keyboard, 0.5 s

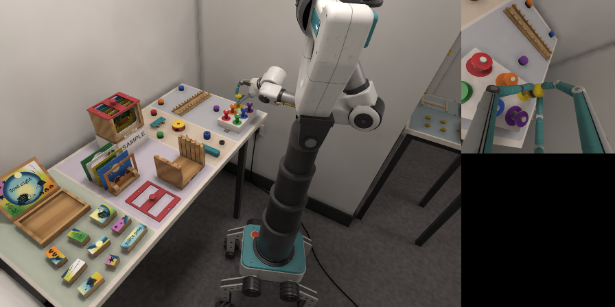R 68 694 1172, -43 65 62, 52 -39 76, 22, tips 0 -16 198, 14 6 199, -16 14 198. Base. Camera 1595, 3 68 74, 100 -4 0

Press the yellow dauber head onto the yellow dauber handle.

> f3 x15 thumb 1 0 0 index -1 1 0 middle 2 3 0
